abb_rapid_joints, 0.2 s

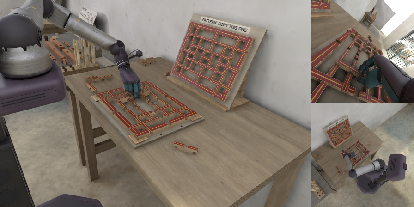R joints -68 84 -58 93 32 54 103, 479 73 855, 1 -12 -99, -6 -99 12, 9, tips 14 33 125, 24 56 126, 6 58 125, -10 43 56, -22 42 51. Torso joints 783. Base. Camera -10 -769 1377, 51 70 -50, 82 -57 3
MoveAbsJ [-67.8,84.4,-58.2,93.2,32.0,54.0,102.5], vmax, fine, tool0;
g_MoveTo 9.1;
Set_thumb [14.0,32.9,124.5];
Set_index [23.6,56.5,125.9];
Set_middle [6.0,57.7,125.2];
Set_ring [-10.3,43.2,55.8];
Set_little [-22.1,42.0,50.9];
Set_torso [782.6];
Set_base [0.0,0.0,0.0];

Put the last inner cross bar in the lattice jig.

MoveAbsJ [-65.3,81.3,-56.1,95.3,34.4,49.9,98.7], vmax, fine, tool0;
g_MoveTo 0.0;
Set_thumb [15.5,47.8,119.7];
Set_index [22.7,48.7,122.8];
Set_middle [5.7,51.6,122.6];
Set_ring [-10.6,42.7,55.5];
Set_little [-21.7,42.0,50.8];
Set_base [0.1,0.0,0.0];
